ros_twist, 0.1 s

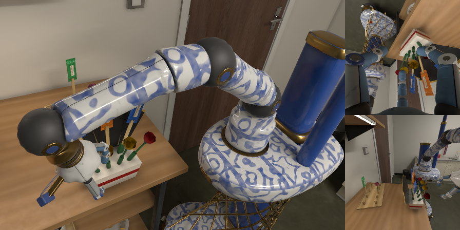R 567 11 220, -34 -28 -90, 8 -96 27, 66, tips 0 -42 147, 35 20 147, -35 20 147. Base. Camera 663 442 762, -44 -65 -62, -87 47 12

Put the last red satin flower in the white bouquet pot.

twist: {linear: {x: -0.061, y: 0.147, z: -0.007}, angular: {x: 0.00, y: 0.00, z: 0.00}}
gripper: {position: 0.074}
thumb: {thumb_x: 0.000, thumb_y: 0.000, thumb_z: 0.000}
index: {index_x: 0.000, index_y: 0.000, index_z: 0.000}
middle: {middle_x: 0.000, middle_y: 0.000, middle_z: 0.000}
cmd_vel: {linear: {x: 0.000, y: 0.000}, angular: {z: 0.00}}
